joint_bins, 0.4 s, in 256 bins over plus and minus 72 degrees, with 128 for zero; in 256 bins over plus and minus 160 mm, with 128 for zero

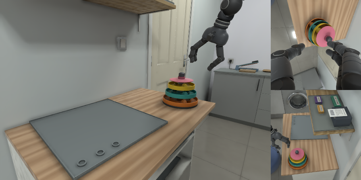R joints 148 60 -124 140 -79 6 157, 587 -352 1091, 41 -6 -91, 91 15 40, 71, tips 0 -47 176, 15 46 178, -15 46 178. Torso joints 595. Base. Camera 149 389 1167, 78 -57 -27, -59 -81 0

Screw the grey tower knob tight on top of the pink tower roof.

done
